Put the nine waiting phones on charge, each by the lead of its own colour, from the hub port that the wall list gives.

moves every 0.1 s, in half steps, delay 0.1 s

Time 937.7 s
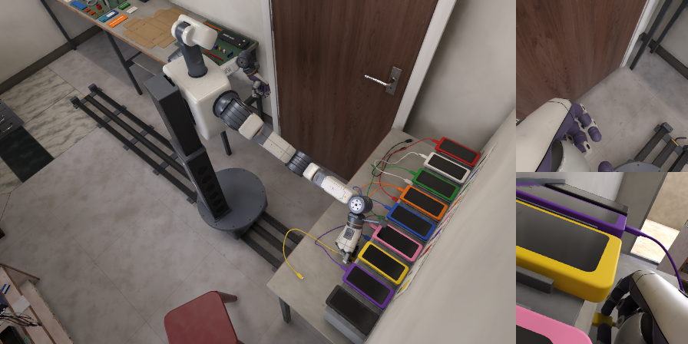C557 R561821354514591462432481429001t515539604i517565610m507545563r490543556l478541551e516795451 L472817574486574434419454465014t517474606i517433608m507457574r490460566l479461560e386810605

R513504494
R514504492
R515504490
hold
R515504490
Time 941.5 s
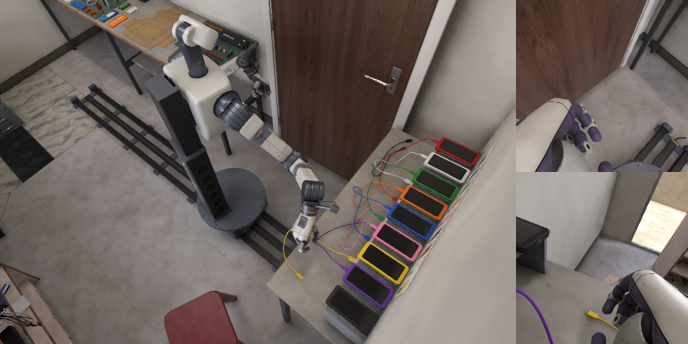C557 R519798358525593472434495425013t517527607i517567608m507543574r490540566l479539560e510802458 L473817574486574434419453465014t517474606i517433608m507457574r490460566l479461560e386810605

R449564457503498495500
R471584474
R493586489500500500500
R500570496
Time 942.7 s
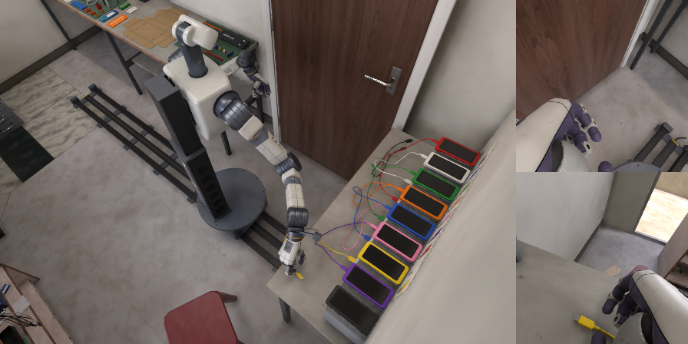C557 R508824346527593475432500426013t517527607i517567608m507543574r490540566l479539560e504806456 L472817574486574434419453465014t517474606i517433608m507457574r490460566l479461560e386810605

R499548481500508500500
R500534493500504500500
R498524499
R500514500
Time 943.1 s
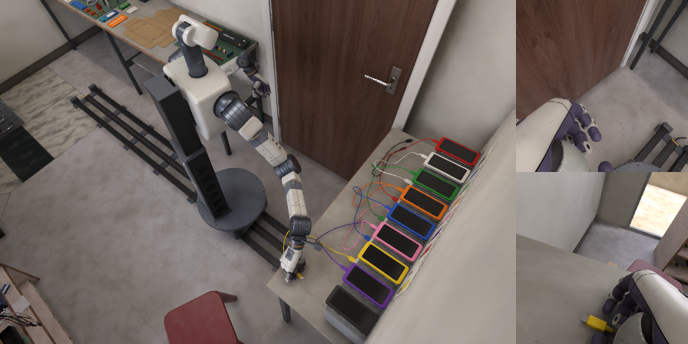C557 R508833343526593474429500430013t517527607i517567608m507543574r490540566l479539560e503806454 L473817574486574434419453465014t517474606i517433608m507457574r490460566l479461560e386810605

R500506500
hold
hold
Rt500505500i501495500
hold
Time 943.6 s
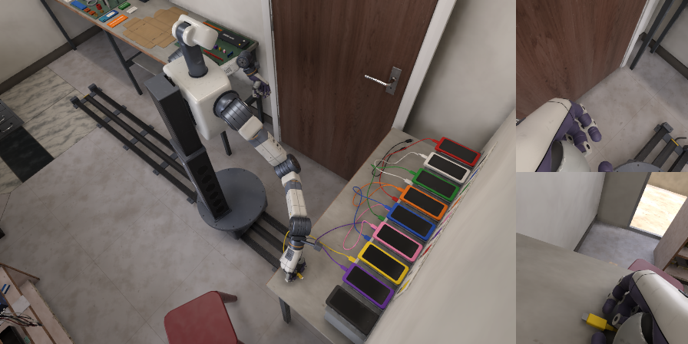C557 R508833343526593473429500430012t517528606i517566608m507543574r490540566l479539560e503806454 L472817574486574434419453465014t517474606i517433608m507457574r490460566l479461560e386810605

Ri501495500
Ri500495500
Ri500495500
Rt499498500i500495500
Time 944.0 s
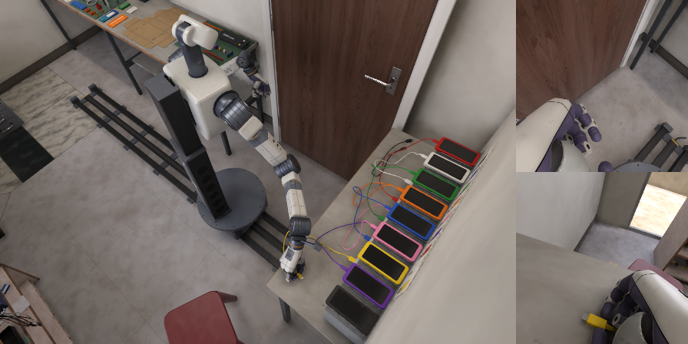C557 R508833343526593473429500430005t518532606i518560608m507543574r490540566l479539560e503806454 L472817574486574434419453465014t517474606i517433608m507457574r490460566l479461560e386810605

Rt500497500i501495500
Ri501495500
hold
Rt500502500i500500499
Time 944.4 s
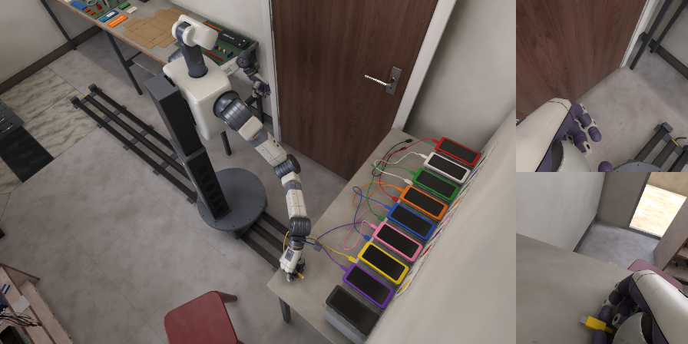C557 R508833342526593473429500430004t518530606i519555608m507543574r490540566l479539560e503806454 L472817574486574434419453465014t517474606i517433608m507457574r490460566l479461560e386810605

Rt500505499i500498498m500500498r500500498l500500498
Rt500508498i501495497m500500497r500500497l501500497
R502502501i501494497m500500497r500500497
R500496500i501493496m500500497r500500497l501501497
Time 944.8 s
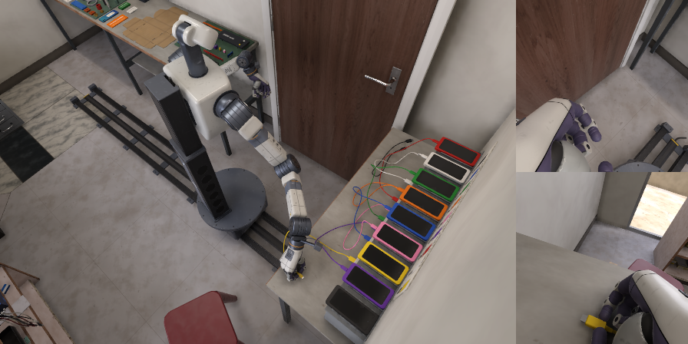C557 R508833343526593473429500430002t518533606i519556608m507543571r490540564l479539558e503806454 L473817574486574434419453465014t517474606i517433608m507457574r490460566l479461560e386810605

R501488498m500500497r500500497e498502496
R501480498t499503497i501493496m500500497r500500497l500500498
R500470500t499500498i501496497m500500497r500500497l500500498
R499462502i501496498m500500497l500500498
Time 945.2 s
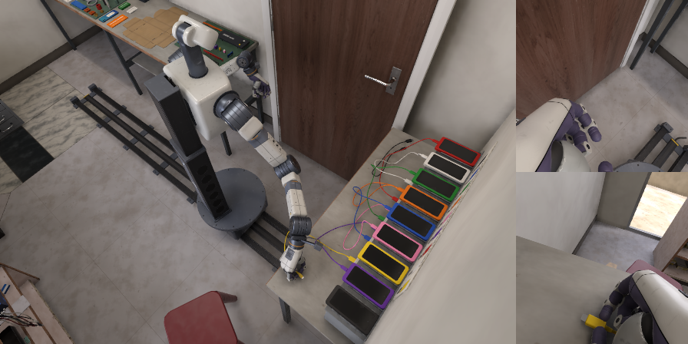C557 R508831342526593473429500430002t518533606i519556608m507543568r490540560l479540555e503806453 L473817574486574434419453465014t517474606i517433608m507457574r490460566l479461560e386810605

R500466500r500501498l500501498
Rt500500499m500501498
Rm500501499r499502499
hold
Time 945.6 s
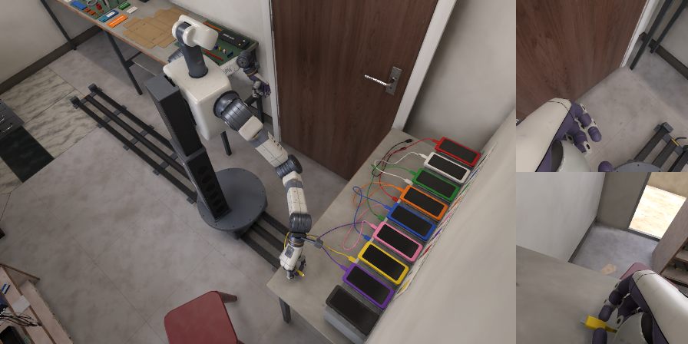C557 R508825342526593473429500430003t518532606i519555608m507544565r490541558l479541553e504805452 L473817574486574434419453465014t517474606i517433608m507457574r490460566l479461560e386810605

R500500500
R503480502
R509446505
R514418508498498499500
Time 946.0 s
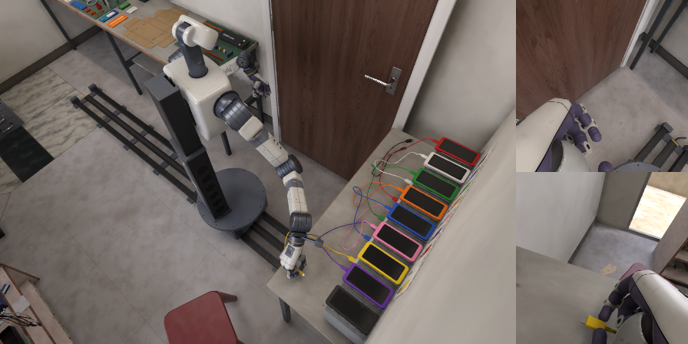C557 R509822343526593474429500430003t518532605i519555608m507544565r490542558l478541553e505805452 L473817574486574434419453465014t517474606i517433608m507457574r490460566l479461560e386810605

R515406511
R520404514498498499500e523476483
R528408519e523474483
R544420528498498499500e524476495
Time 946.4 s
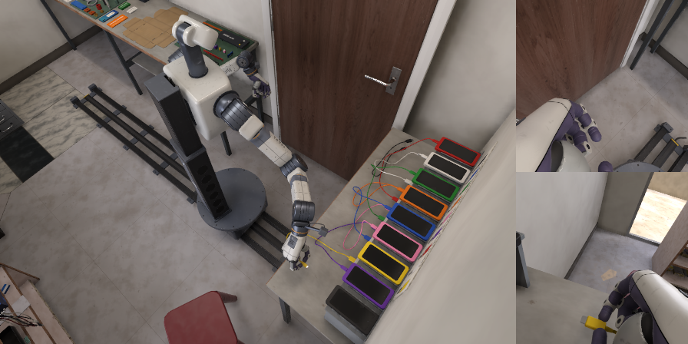C557 R512803345527592473430499429003t518532605i519555608m507544565r490542558l478541553e510800450 L473817574486574434419453465014t517474606i517433608m507457574r490460566l479461560e386810605

R561442538t499502499e524482511
R574464547498498499500e522490526
R583482552t500502499e520494534
R587492553498498499500i500497498e516496537
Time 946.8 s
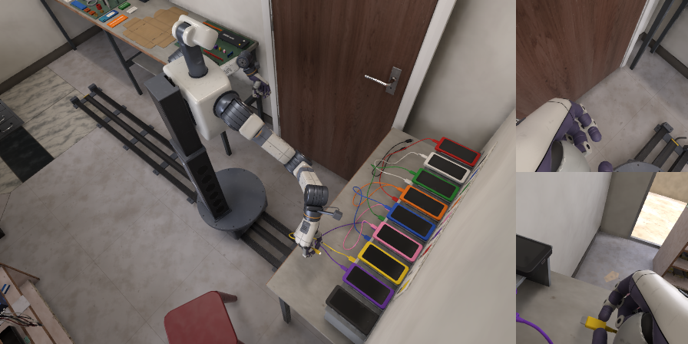C557 R525792354528592472430499428003t518532606i519555608m507544565r490542558l478541553e514796451 L473817574486574434419453465014t517474606i517433608m507457574r490460566l479461560e386810605

R587494553498496499500t500501500
R585502544
R589514530t500501499
R582526510
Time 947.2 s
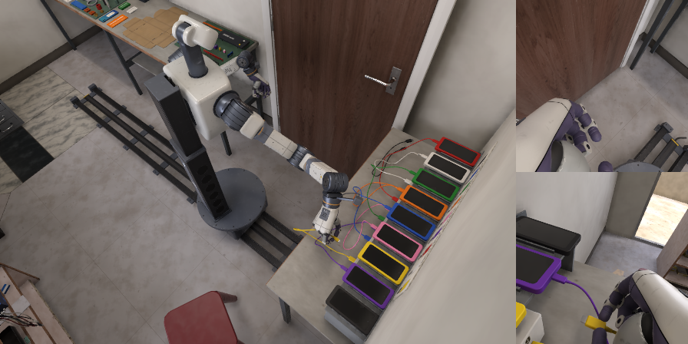C557 R543792364528591471431498427003t518532606i519555608m507544565r490542558l478541553e518795459 L473817574486574434419453465014t517474606i517433608m507457574r490460566l479461560e386810605

R567534492
R540528486
R518516492t500502498i501496497m500500499r500501499l500501499
R504502498t500501499i501497498
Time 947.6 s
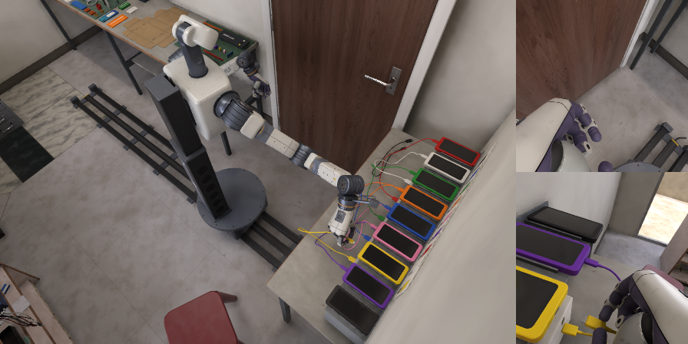C557 R556798363528592471432498427003t518532606i519556608m507544564r490542557l478541552e520792459 L473817574486574434419453465014t517474606i517433608m507457574r490460566l479461560e386810605

Rm499500500
Rm500500501r500500501l501500501
hold
hold
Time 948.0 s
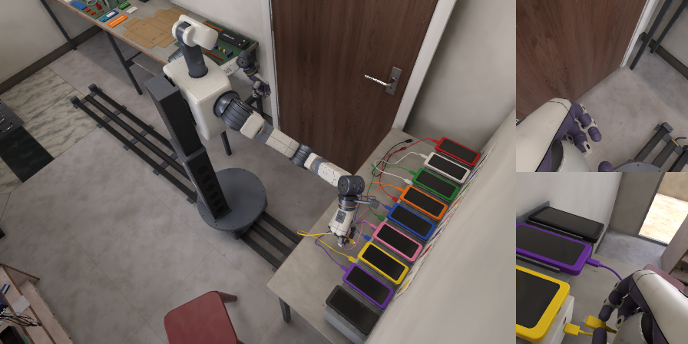C557 R556797363529591471432499427003t518532606i519556608m506544564r490542557l478542552e520792459 L473817574486574434419453465014t517474606i517433608m507457574r490460566l479461560e386810605

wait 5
R501500498
R510500490502498504500
R522498482505498507500
R525498480507498508500
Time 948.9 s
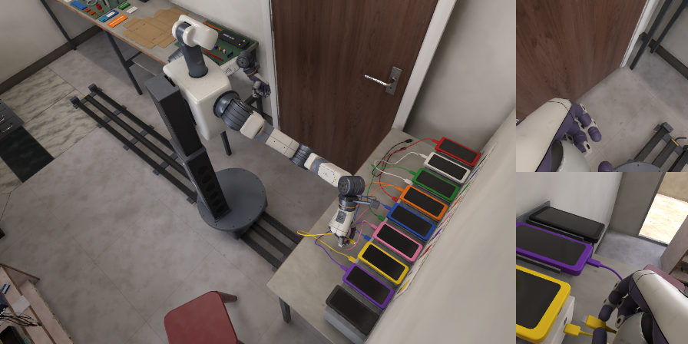C557 R556797362528592472432498427003t518532606i519556608m507544565r490542558l479542553e521792458 L473817574486574434419453465014t517474606i517433608m507457574r490460566l479461560e386810605

R521498484506498506500
hold
R504500498502498501500
R500500500
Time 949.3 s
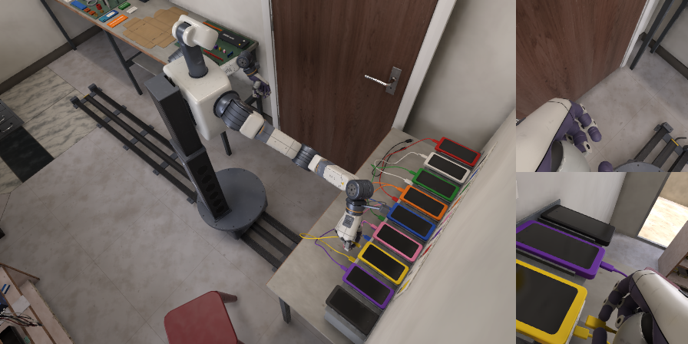C557 R560797359524594476433498426003t518532606i519556608m507544565r490542558l479542553e523787453 L473817574486574434419453465014t517474606i517433608m507457574r490460566l479461560e386810605

hold
hold
hold
hold
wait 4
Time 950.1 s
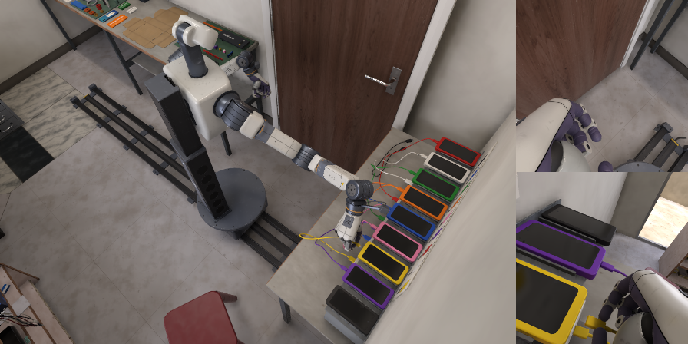C557 R560797359524594476433498425003t518532606i519556608m507544565r490542558l479542553e523787453 L473817574486574434419453465014t517474606i517433608m507457574r490460566l479461560e386810605

R501498498501500503500
R502498497
R505498496
R505500496
R506500494
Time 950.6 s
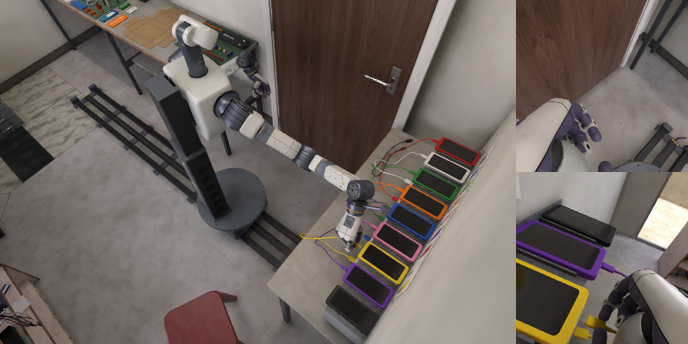C557 R561797358523595477433498425003t518532606i519556608m507544565r490542558l479542553e523786452 L473817574486574434419453465014t517474606i517433608m507457574r490460566l479461560e386810605

R505500496
R504500498
hold
Rt500502499i500496498r500500499l500500499
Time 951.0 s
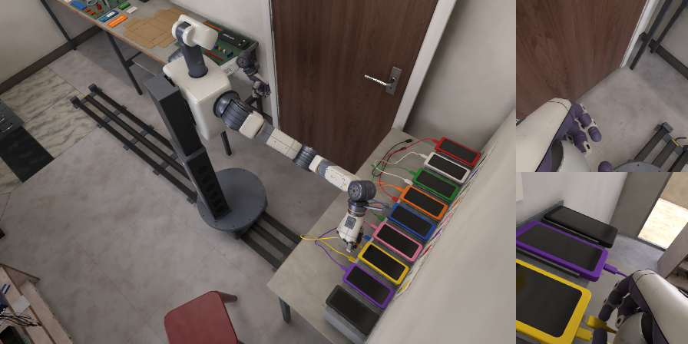C557 R561797358523595477433498425003t518532606i519556608m507544565r490542558l479542553e524786451 L472817574486574434419453465014t517474606i517433608m507457574r490460566l479461560e386810605

Rt500503499i500495498m500500499
Ri501494497r500501498
Rt501501499i501496498l500500499
Rt501500499
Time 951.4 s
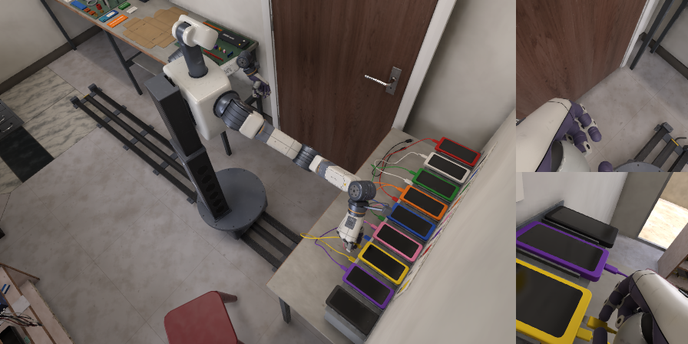C557 R562797358523594477434498425002t517533606i519556608m507544564r490543557l478542552e524786451 L473817574486574434419453465014t517474606i517433608m507457574r490460566l479461560e386810605

Rr500500501
Rt501502498i501495496r500499501l501500501
R503500499500502500500t501509495i502489493m500500502r500499502l501499502
R504500498500504500500t502518490i504482487
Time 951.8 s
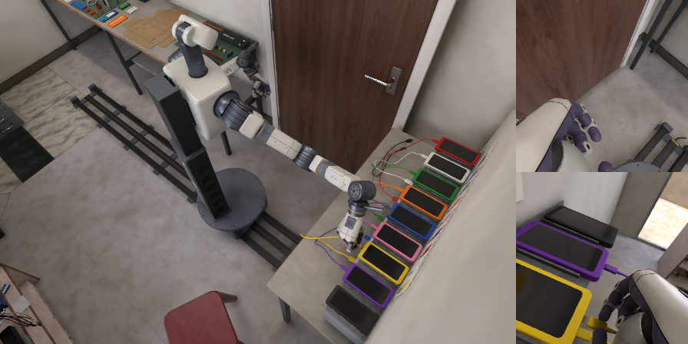C557 R562797358523594477433498425002t518533606i519556608m507544564r490543557l478541552e524785451 L472817574486574434419453465014t517474606i517433608m507457574r490460566l479461560e386810605

R506500497500506500500t504526482i506475478m500500501r499500500l501500500
R508500498500508500500t504527480i506473475m500501498r500501499l500501499
Rt504528479i507471474r500501498
Rt505529479l500501499
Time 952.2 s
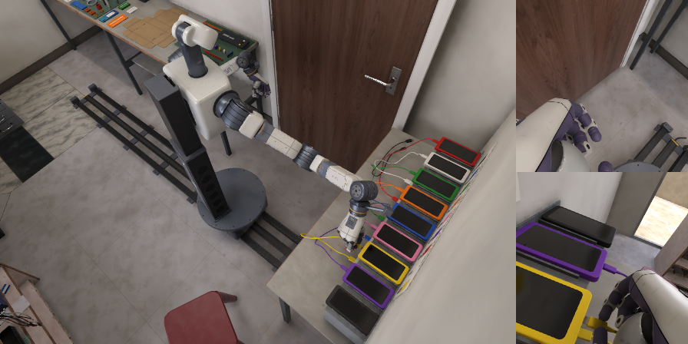C557 R562797358522594476430498428002t517534606i519557608m507545565r490543558l479541552e524784451 L472817574486574434419453465014t517474606i517433608m507457574r490460566l479461560e386810605

R505502496t505528478
hold
Ri508470472m500500499r500500499
hold
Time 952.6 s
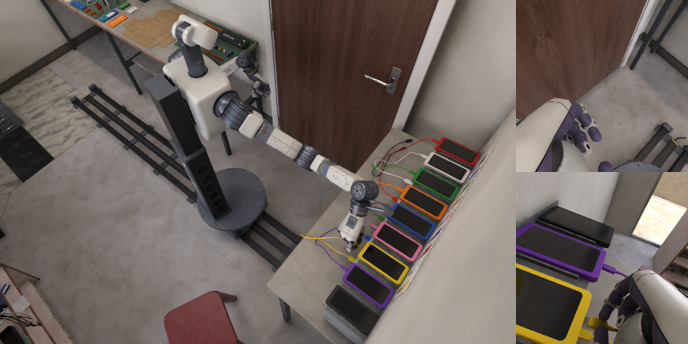C557 R562797358522594475430498429001t517535606i519557609m507545563r490543556l478542551e525784450 L472817574486574434419453465014t517474606i517433608m507457574r490460566l479461560e386810605

hold
hold
R505504499498502496500
R505506499494504494500
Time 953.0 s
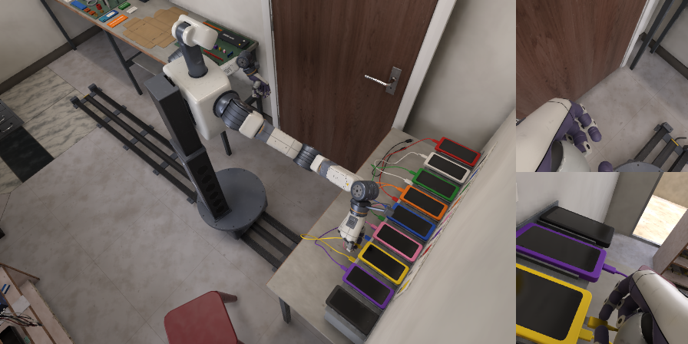C557 R562797358522594475430498429001t517536606i518558609m507545563r490543556l478542551e525784450 L472817574486574434419453465014t517474606i517433608m507457574r490460566l479461560e386810605

R507504495494502494500
R508504493
R512504491
R512502491
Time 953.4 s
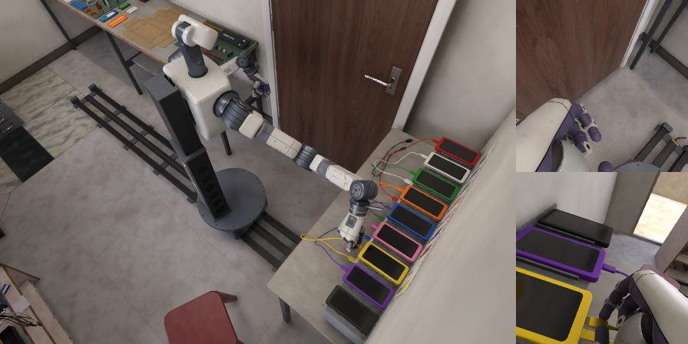C557 R563797358525593472428498430001t516536606i518558609m507545562r490543556l478542551e524785451 L472817574486574434419453465014t517474606i517433608m507457574r490460566l479461560e386810605

R512502491t506526480i508468471
hold
hold
Rt506524482i508469472l500500499
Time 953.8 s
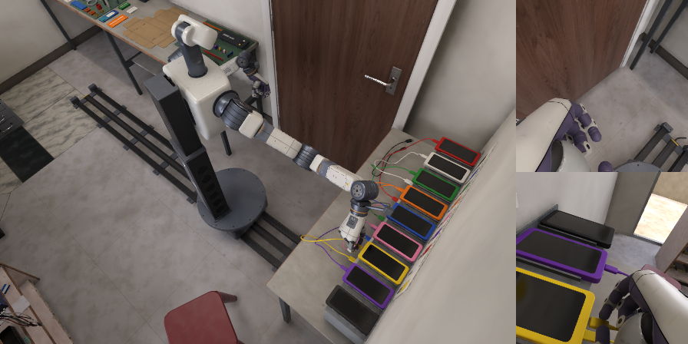C557 R564797357525593472428498430000t516536605i518558609m507545562r490543556l478542551e524784451 L472817574486574434419453465014t517474606i517433608m507457574r490460566l479461560e386810605

hold
Rt506526481i508468470
hold
hold
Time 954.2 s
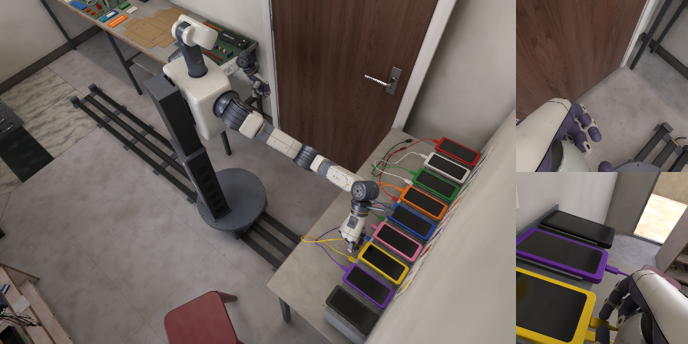C557 R564797357525593472428498430000t516536605i518558609m507545562r490543556l478542550e524784451 L472817574486574434419453465014t517474606i517433608m507457574r490460566l479461560e386810605

R506504494
R508504493
R512504491
R513506489
R513506489t506526479i508469472
hold
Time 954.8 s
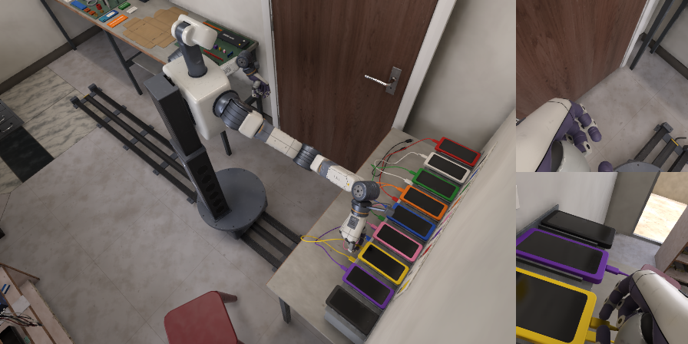C557 R564796357525593472428498430000t515537605i518559609m507545562r490543556l478542550e525784450 L472817575486574434419454465014t517474606i517433608m507457574r490460566l479461560e386810605

hold
hold
hold
R509506492
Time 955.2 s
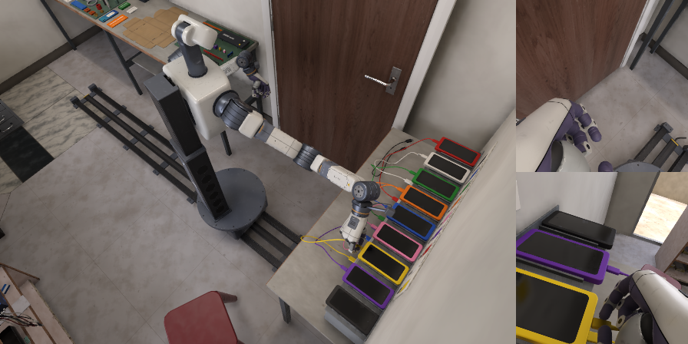C557 R564796356525593472428498430000t513537605i518559609m507545562r490543556l478542550e525784450 L472817574486574434419454465014t517474606i517433608m507457574r490460566l479461560e386810605

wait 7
R503502495500500500500t506517490i505478486
R497500498t501503498i501496498
R497500498t500498500i500502500
Rt500496499i500505499
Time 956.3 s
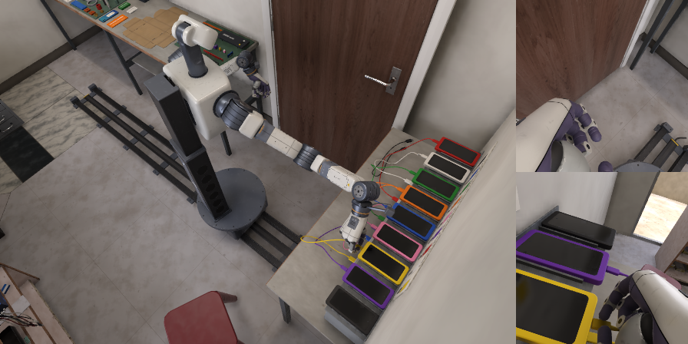C557 R564796356525593472428498430000t513537605i518558610m507545562r490543556l478542550e525784450 L472817574486574434419453465014t517474606i517433608m507457574r490460566l479461560e386810605

R498500499t501493500i499509499m500499502r500499501l500499501
R497500501t502493501i499507499m500499505r500499502l501497503
R493498508t503496501i499503499m500499506r500498506l500499504
R488496514t503498501m499500506r500499504l501498504
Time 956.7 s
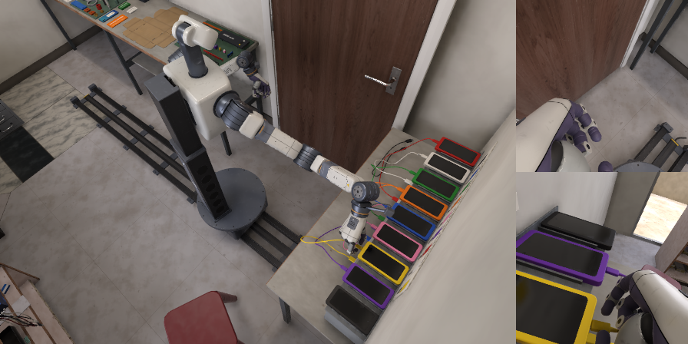C557 R563796356525593472428498430010t514530605i518566609m507544565r490542557l478541552e524784450 L473817574486574434419453465014t517474606i517433608m507457574r490460566l479461560e386810605

R479492520m499500506l501499505
R473488524t501500501m500500505r500498503
R481492517r500498504l500500503
R492496507m500500502l500500502
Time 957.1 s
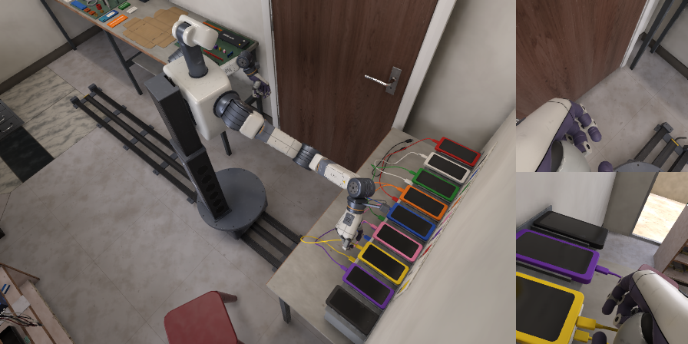C557 R560795360525593472428498430012t517528606i517566608m506544572r490541561l479539557e524787454 L473817574486574434419453465014t517474606i517433608m507457574r490460566l479461560e386810605

Rr500500502
Rr500501501
R498496503t500497500i500502500r500501501
R490472517r500501501e500502504
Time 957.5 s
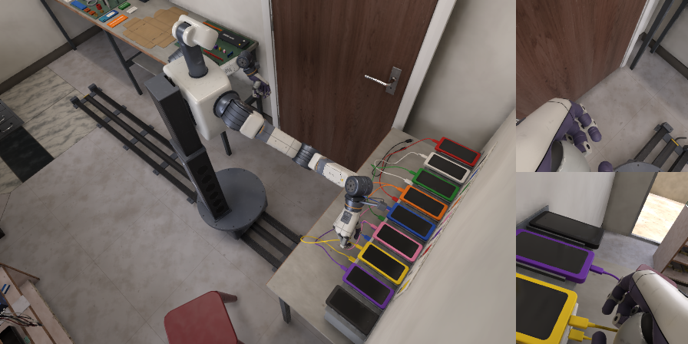C557 R559794360525593472428498430012t517528606i517566608m506544574r490539565l478539559e523787455 L473817574486574434419453465014t517474606i517433608m507457574r490460566l479461560e386810605

R482446536500498500500e502502513
R487440562500490500500
R498448584501484498500
R509458597501480498500
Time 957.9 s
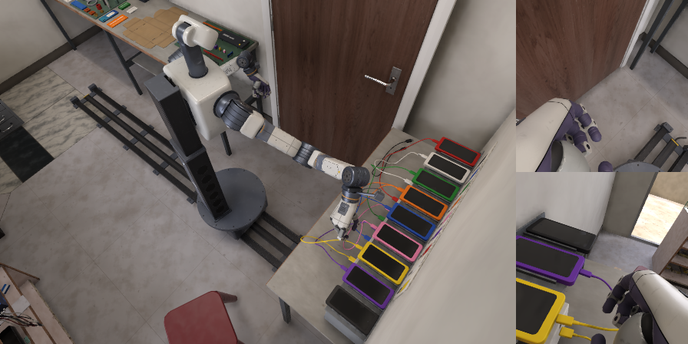C557 R556785368526593472430498428015t517526606i517568608m506544574r490540566l479539559e524788458 L473817574486574434419453465014t517474606i517433608m507457574r490460566l479461560e386810605

R513464598499478497500e503506571
R515466599498476499500e508496583
R517468602501476498500e501498574
R521470600501476498500e492508551
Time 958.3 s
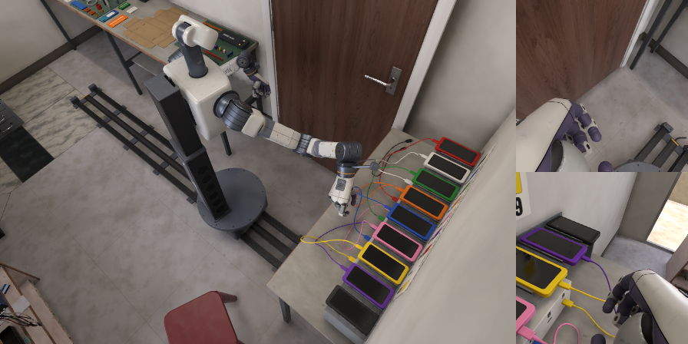C557 R558777388531592476442499418015t517526606i517568608m506544574r490540566l479539559e524789473 L473817574486574435419453465014t517474606i517433608m507457574r490460566l479461560e386810605

R527476601501476498500e488510546
R533482600501474498500
R538486598501474498500
R544490597499474497500
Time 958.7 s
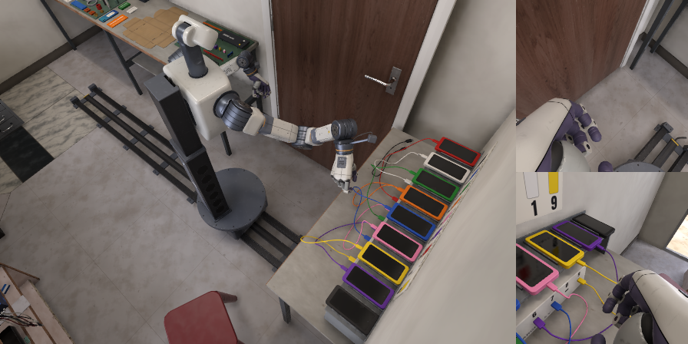C557 R564772409536592483457500410015t517526606i517568608m506544574r490540566l479539559e522790484 L473817574486574435419453465014t517474606i517433608m507457574r490460566l479461560e386810605

R548494592499474497500
R553498593501474498500
R554500591501474498500e487498539
R554500591501474498500
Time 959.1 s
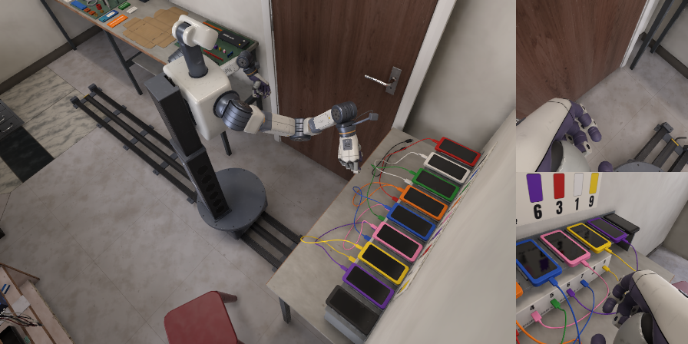C557 R573770430540591489475500403015t517526606i517568608m506544574r490540566l479539559e520790495 L473817574486574434419453465014t517474606i517433608m507457574r490460566l479461560e386810605

R555500589499472497500
R557500590500472496500
R556502592502474497500
R554502591501474498500
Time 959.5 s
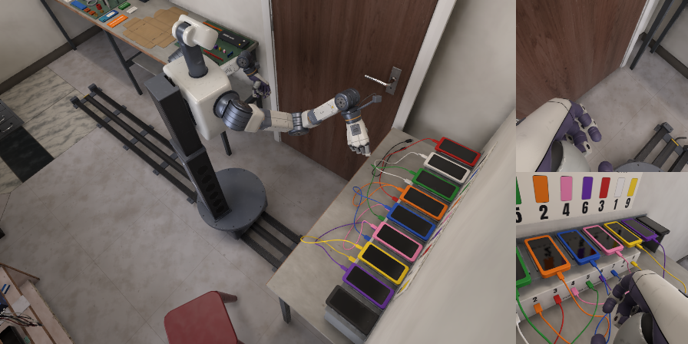C557 R585770449543590497495500400015t517526606i517568608m506544574r490540566l479539559e517789503 L473817574486574434419453465014t517474606i517433608m507457574r490460566l479461560e386810605

R554500591499474497500
R553500588500474496500
R547500578502476497500
R529500549501484498500
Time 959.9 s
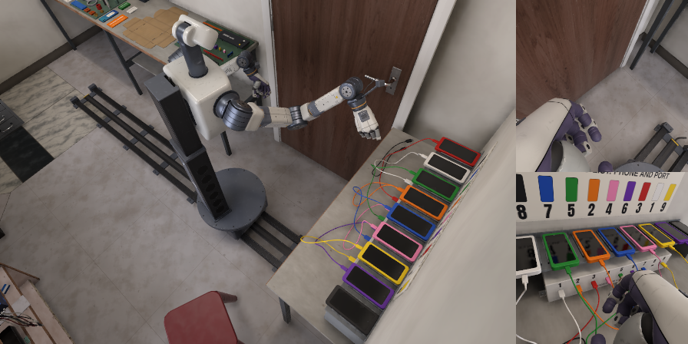C557 R596770469544590505513500401015t517526606i517568608m506544574r490540566l479539559e515786509 L473817574486574434419453465014t517474606i517433608m507457574r490460566l479461560e386810605

hold
hold
hold
R500500500
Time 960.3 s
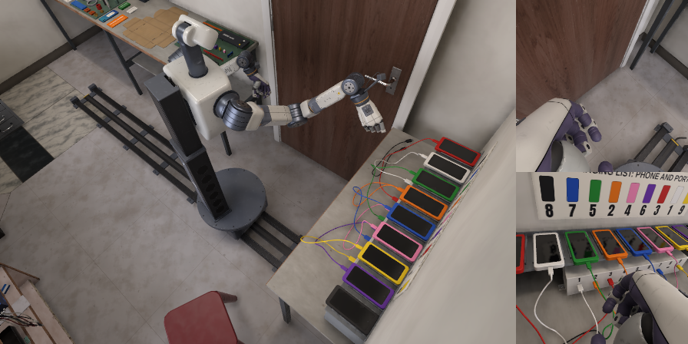C557 R600770475544589509520500402015t517526606i517568608m506544574r490540566l479539559e515785511 L473817574486574434419453465014t517474606i517433608m507457574r490460566l479461560e386810605

hold
B501496505
B504484518
B507469533
